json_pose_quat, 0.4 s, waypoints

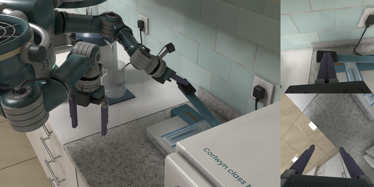R 277 -63 221, -7 2 -100, 100 -6 -7, 80. L 491 323 186, 56 56 -61, 71 -71 0, 0. Camera 634 -807 813, -23 83 -51, 97 26 -2
{"right": {"position": [0.277, -0.063, 0.221], "rotation": [0.032, -0.729, -0.683, 0.019], "gripper": 0.080}, "left": {"position": [0.491, 0.323, 0.186], "rotation": [0.169, -0.828, -0.343, -0.411], "gripper": 0.000}}

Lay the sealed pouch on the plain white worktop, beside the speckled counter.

{"right": {"position": [0.277, -0.064, 0.221]}, "left": {"position": [0.482, 0.249, 0.182], "rotation": [0.171, -0.828, -0.344, -0.408], "gripper": 0.053}}
